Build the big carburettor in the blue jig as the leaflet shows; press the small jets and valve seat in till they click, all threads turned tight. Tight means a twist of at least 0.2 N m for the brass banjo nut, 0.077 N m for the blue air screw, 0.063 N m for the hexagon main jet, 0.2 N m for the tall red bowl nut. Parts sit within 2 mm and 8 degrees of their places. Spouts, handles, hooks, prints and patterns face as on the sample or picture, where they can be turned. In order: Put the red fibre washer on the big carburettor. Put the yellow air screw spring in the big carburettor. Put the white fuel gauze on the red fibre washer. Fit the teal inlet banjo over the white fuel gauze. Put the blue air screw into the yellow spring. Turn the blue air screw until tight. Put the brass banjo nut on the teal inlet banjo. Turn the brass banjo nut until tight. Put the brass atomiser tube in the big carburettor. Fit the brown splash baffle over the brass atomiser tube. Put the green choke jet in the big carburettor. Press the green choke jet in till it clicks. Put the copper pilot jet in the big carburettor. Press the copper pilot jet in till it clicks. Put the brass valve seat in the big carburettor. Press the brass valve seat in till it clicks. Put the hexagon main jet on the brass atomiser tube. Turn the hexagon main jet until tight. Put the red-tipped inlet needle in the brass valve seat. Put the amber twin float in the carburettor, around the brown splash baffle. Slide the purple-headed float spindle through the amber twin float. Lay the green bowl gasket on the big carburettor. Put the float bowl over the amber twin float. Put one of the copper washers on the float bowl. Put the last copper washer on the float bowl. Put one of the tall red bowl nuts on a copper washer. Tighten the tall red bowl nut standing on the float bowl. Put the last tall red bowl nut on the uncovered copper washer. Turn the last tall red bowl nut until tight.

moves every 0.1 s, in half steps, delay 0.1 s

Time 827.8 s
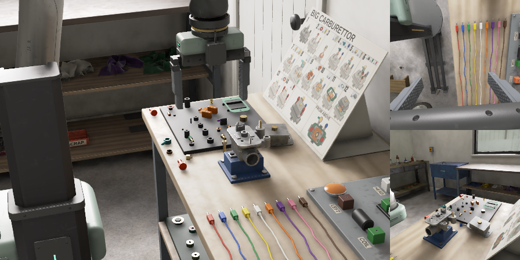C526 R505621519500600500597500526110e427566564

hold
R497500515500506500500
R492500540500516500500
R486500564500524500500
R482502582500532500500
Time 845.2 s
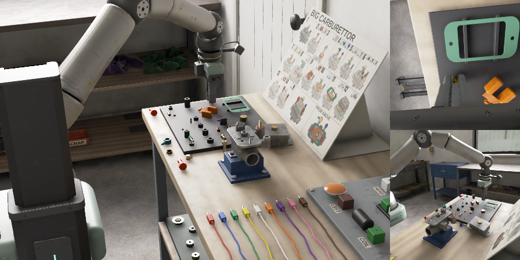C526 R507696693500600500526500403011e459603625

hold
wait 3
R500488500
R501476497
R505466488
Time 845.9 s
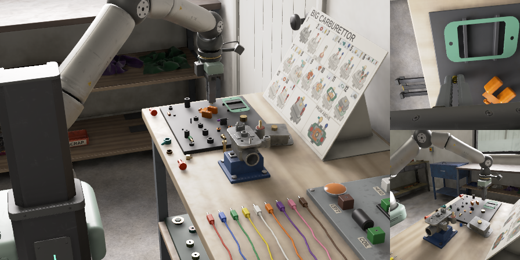C526 R507695693500600500526500403008e458603625

R509460475
R517458450
R522458427
R529464410
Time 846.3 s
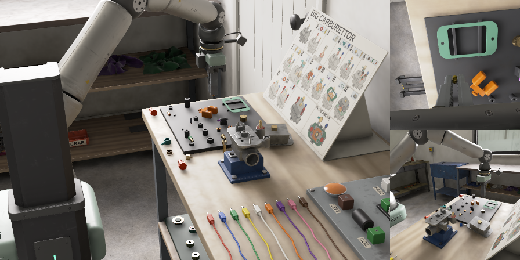C526 R509687687500600500526500403008e457597620

R529472405e500458436
R530476403
R531478400
R532478402
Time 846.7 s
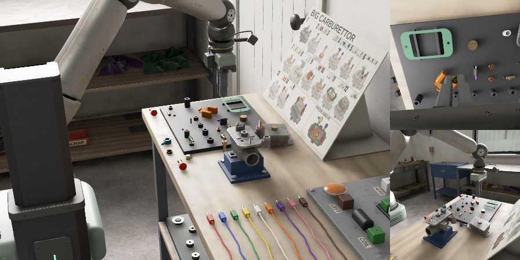C526 R516680667500600500526500403008e457588607

R532478402
R532476402
R532476402
R532478402
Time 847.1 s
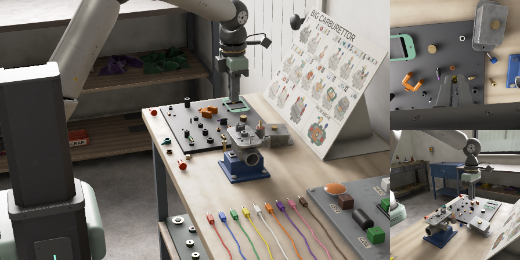C526 R523675642500600500526500403008e455580593

R532478402500500500500
R530476403
R530478403e500488457
R532478402
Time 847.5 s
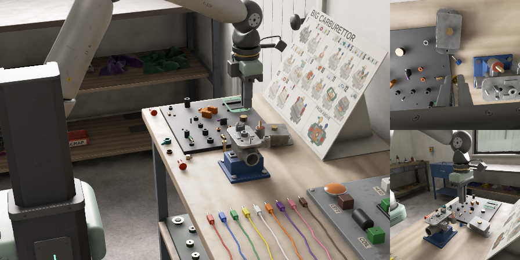C526 R529670623500600500526500404008e454578587

R532482402
R527492411
R525504423
R518518448
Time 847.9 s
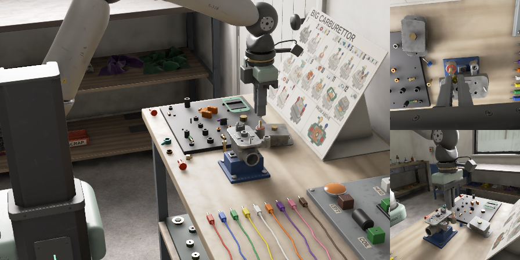C526 R536667602500600500526500404008e454577579

R510528472
R503528489
R501520497
R500510500
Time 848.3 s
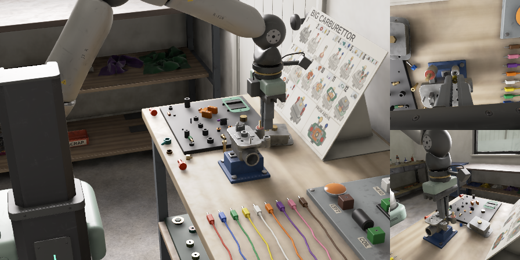C526 R538672595500600500526500404008e457578577

R500504500
hold
hold
R500504500
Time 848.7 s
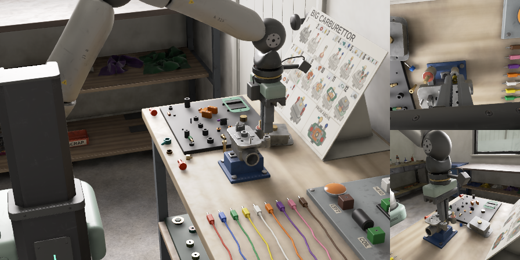C526 R538673594500600500526500403008e457578577

R500508500
R500510500
R500508500
R500506500
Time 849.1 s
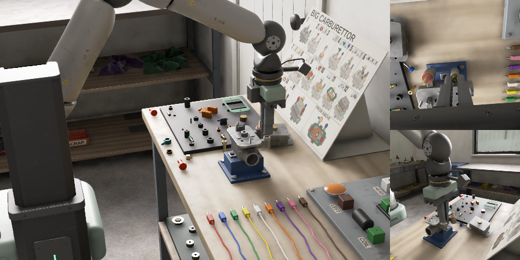C526 R538675594500600500526500403008e458578577

R500504500
R500504500
R500504500
hold
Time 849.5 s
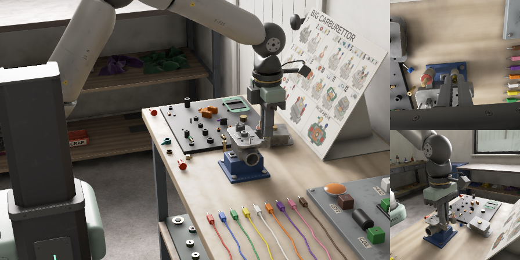C526 R538676594500600500526500403008e458579578

hold
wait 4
R500500500500500500506
hold
hold
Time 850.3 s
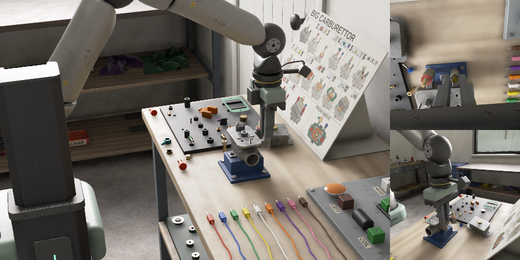C526 R538676594500600500526500403014e458579578

R500498500
hold
R500500500
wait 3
R500490500
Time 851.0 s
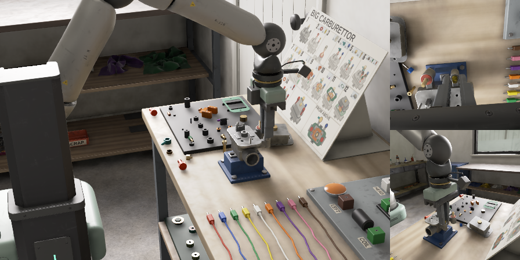C526 R538676594500600500526500403014e458579578

R499478503
R499468519
R501466540
R500476568
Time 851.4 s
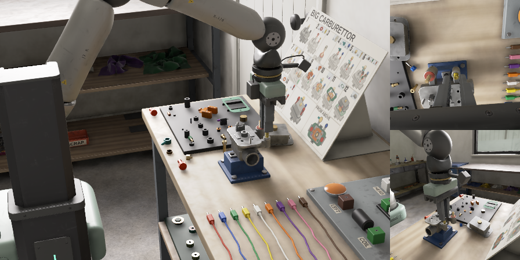C526 R538671596500600500526500403014e457578578

R500486590500500500505
R500496602e515516533
R499500605e519520535
R499502605
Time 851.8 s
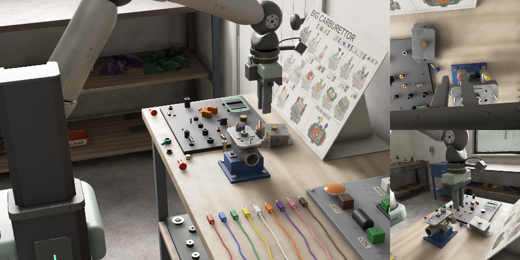C526 R538668614500600500526500404019e458580584

R498506603
R499528596
R499552584
R501572561
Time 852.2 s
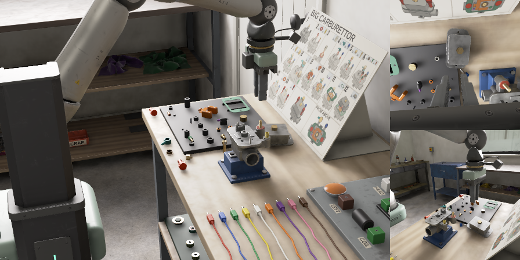C526 R538670636500600500526500403019e463586594

R499580537
R500572518
R500558509
R499540503
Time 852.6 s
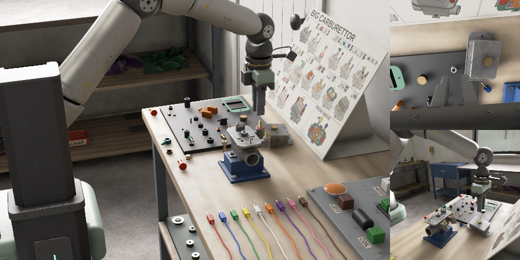C526 R538686646500600500526500404019e468593601

R500526500
R499514498
hold
hold
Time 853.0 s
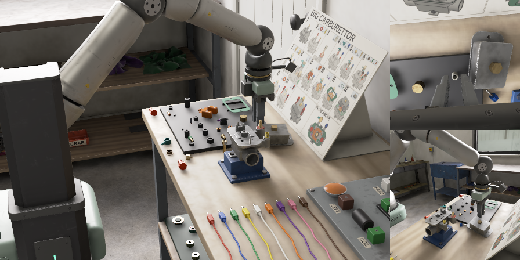C526 R538693646500600500526500403019e469595602

hold
R500510500
R500520500
R500520500
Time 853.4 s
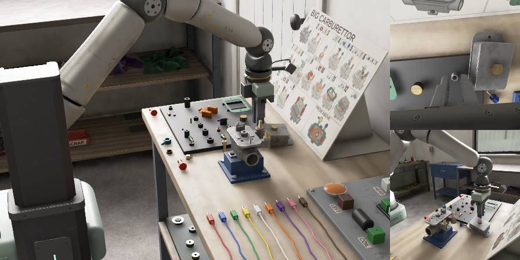C526 R538695646500600500526500403019e470595602

R500512500
R501506502
hold
R500500500
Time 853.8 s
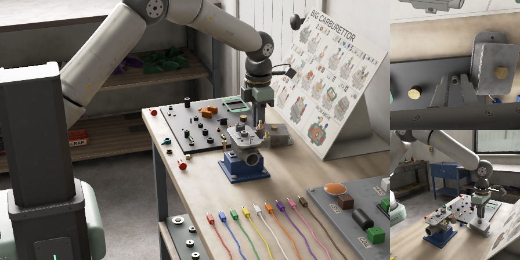C526 R538697647500600500526500403019e471596603

R499500498500500500497
hold
R500500500500500500497
hold
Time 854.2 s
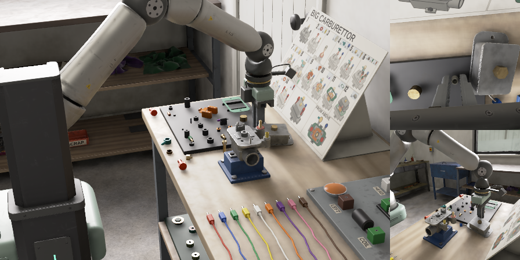C526 R538697646500600500526500404013e471596603

R500500500500500500497
hold
R500500500500500500497
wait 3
R500490500
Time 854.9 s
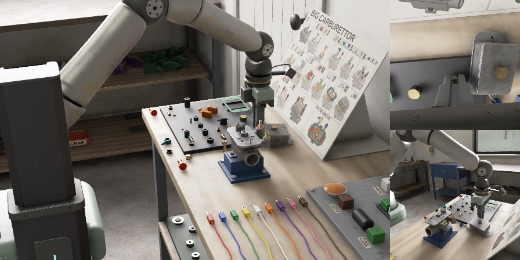C526 R538697646500600500526500404010e471596603

R500478500
R500464496e494488485
R499452489
R500438470
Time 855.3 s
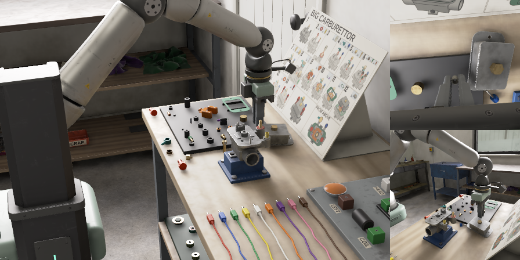C526 R538693646500600500526500404010e470594602

R497430452
R497434429
R494442417
R494452408
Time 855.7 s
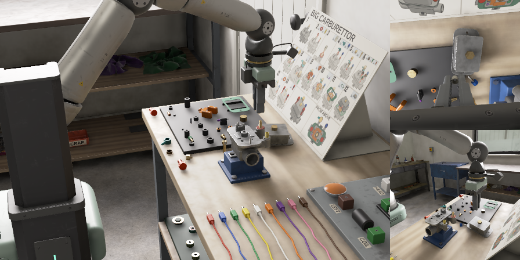C526 R538678636500600500526500404010e464587594

R494458408
R495464414
R496470425
R497484443
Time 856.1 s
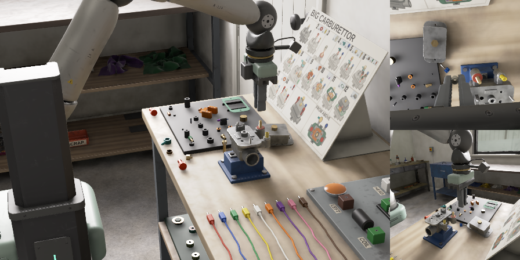C526 R536669616500600500526500404010e457579584

R497496461
R499508480
R500514491
hold
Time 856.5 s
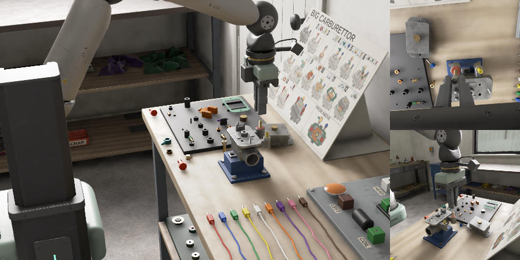C526 R536667607500600500526500404010e455577581

R500504500
hold
hold
R500504500
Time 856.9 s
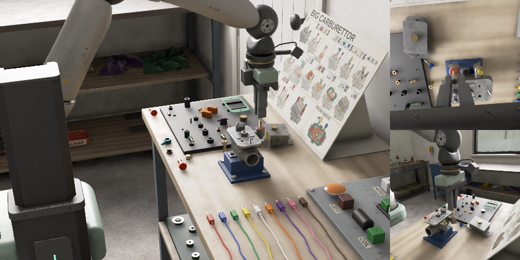C526 R536669607500600500526500404010e455578581

R500508500
R501510502
R501508502
R500506500
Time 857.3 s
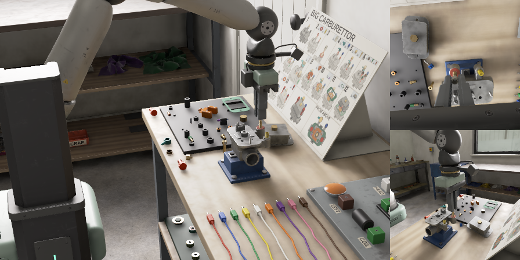C526 R536670607500600500526500404010e455578581

R499506498
R500506500
R500506500
hold
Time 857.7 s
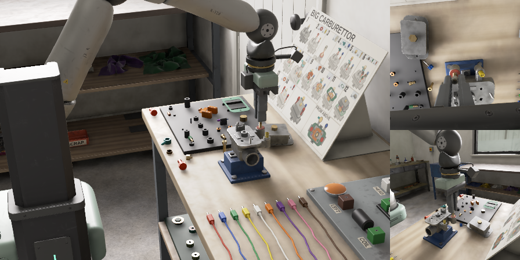C526 R536671607500600500526500404010e456578581

hold
hold
R500502500
R500506500
R500512500
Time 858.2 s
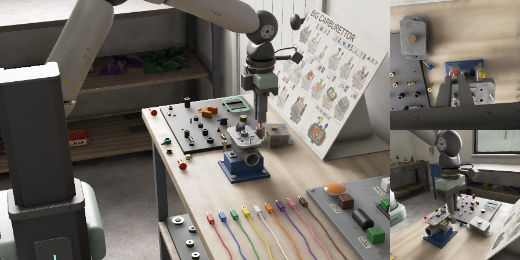C526 R536672607500600500526500404010e456578581

R500514500
R500510500
R500506500
R500504500
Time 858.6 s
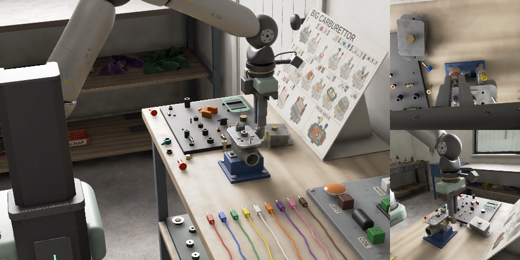C526 R536675607500600500526500404010e457579582

R500504500
hold
R500500500500500500506
hold
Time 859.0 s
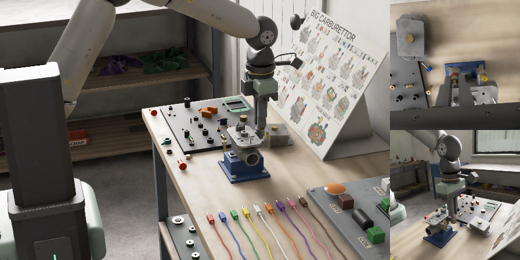C526 R536675607500600500526500404010e457579582

R500498500
hold
hold
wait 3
R500488500
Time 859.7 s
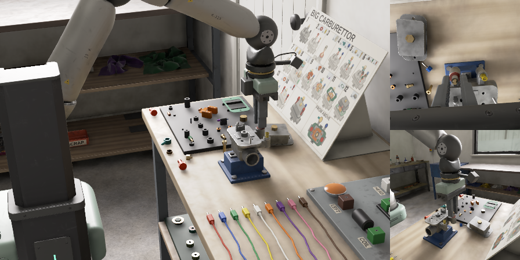C526 R536675607500600500526500404016e457579582

R498474501500498500500
R488464507500494500500
R470466516500488500500
R445484529500482500500
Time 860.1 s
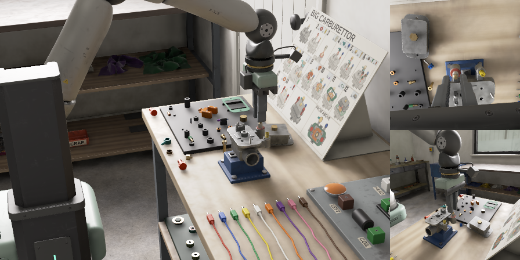C526 R534670607500600500528500404016e455577581

R424504540500478500511e456476494
R415520545500476500500e459480495
R415528541500476500500
R414532543500476500500
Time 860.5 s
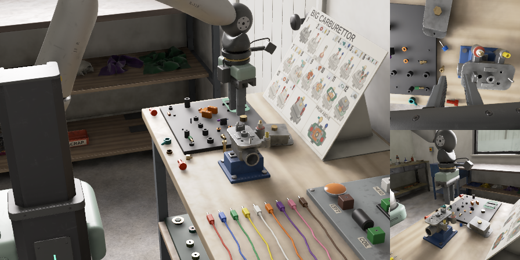C526 R520670615500600500543500410027e445573580

R415532545498476501500
R416532542499476503500
R416532542501476502500
R416532542500476500500
